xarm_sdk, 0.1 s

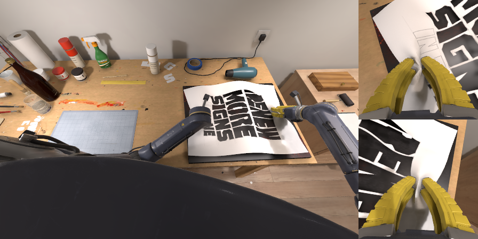R 681 -396 36, 55 29 -78, 47 -88 0, 14. L 543 19 35, 62 1 -79, 2 -100 0, 15. Head 15 59. Camera 85 18 709, 50 14 -86, 27 -96 0
right.set_servo_cartesian([681.2, -396.4, 36.1, 179.7, -38.3, 28.1])
right.set_gripper_position(106)
left.set_servo_cartesian([543.3, 19.1, 35.3, 180.0, -38.1, 1.1])
left.set_gripper_position(114)
head.move(15.4, 59.0)

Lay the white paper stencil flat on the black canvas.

right.set_servo_cartesian([682.9, -402.5, 33.5, 179.9, -37.9, 28.0])
right.set_gripper_position(415)
left.set_servo_cartesian([540.7, 24.6, 32.2, 179.9, -37.9, 1.2])
left.set_gripper_position(425)
